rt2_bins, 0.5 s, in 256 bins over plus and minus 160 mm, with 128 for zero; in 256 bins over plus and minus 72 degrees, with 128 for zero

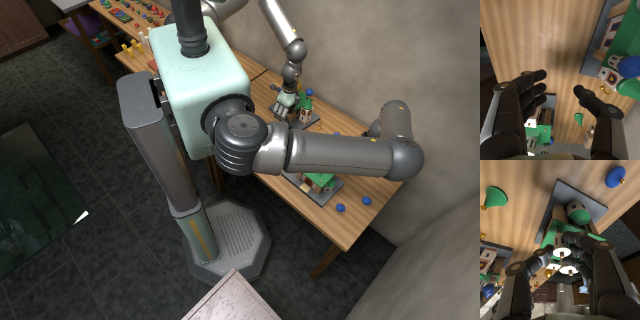R 506 -136 957, -29 23 -93, -62 -78 0, 20, tips 0 -17 144, 23 13 145, 0 21 147, -23 14 145. L 422 159 973, 0 0 -100, 92 39 0, 44, tips 0 31 145, 23 -30 146, 0 -30 147, -23 -29 146. Base. Camera -33 -574 1865, 16 54 -82, 93 -36 -5

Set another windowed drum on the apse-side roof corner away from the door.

0 128 128 126 128 128 128 244 128 128 128 128 128 128 128 128 128 128 128 128 128 128 128 128 128 128 166 128 128 128 128 128 128 128 128 128 128 128 128 128 128 128
